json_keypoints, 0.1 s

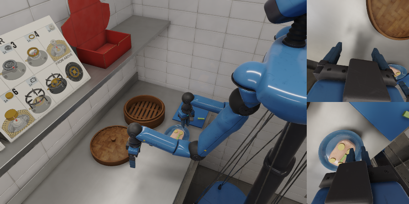R 444 18 76, -1 0 -100, -45 -90 1, 22. L 479 446 121, 4 2 -100, 50 -87 0, 94. Base. Camera -106 947 1155, 51 -57 -64, -75 -66 -1
{"right": {"points": [445.2, 18.2, 195.6, 453.9, 36.6, 75.5, 435.1, -1.2, 75.8]}, "left": {"points": [473.8, 443.0, 240.8, 507.3, 396.3, 121.0, 450.3, 495.1, 120.8]}, "base": [0.0, 0.0, 0.000]}

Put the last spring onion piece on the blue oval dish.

{"right": {"points": [443.1, -6.1, 196.3, 448.9, 13.5, 76.2, 436.2, -26.8, 76.5]}, "left": {"points": [473.9, 443.1, 240.7, 507.3, 396.5, 120.9, 450.3, 495.2, 120.8]}}
